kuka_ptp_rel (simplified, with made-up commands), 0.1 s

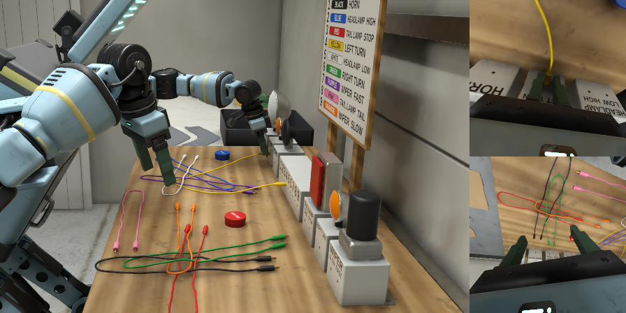R joints 132 86 -62 124 110 -105 14, 375 -390 217, 24 14 -96, -50 87 0, 86. L joints 126 43 -95 74 84 -74 33, 681 325 47, 31 0 -95, -1 100 -1, 19. Torso joints 336. Base. Camera 445 -1268 519, 8 95 -30, 100 -8 3

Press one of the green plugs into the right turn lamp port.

R: PTP_REL {A1 -1.56, A2 -1.89, A3 -1.05, A4 -0.85, A5 -2.30, A6 2.02, A7 0.63}
R: GRIP(53.3)
L: PTP_REL {A1 1.15, A2 0.71, A3 0.02, A4 1.19, A5 0.54, A6 -1.00, A7 0.09}
SET_torso({t1 1.2})
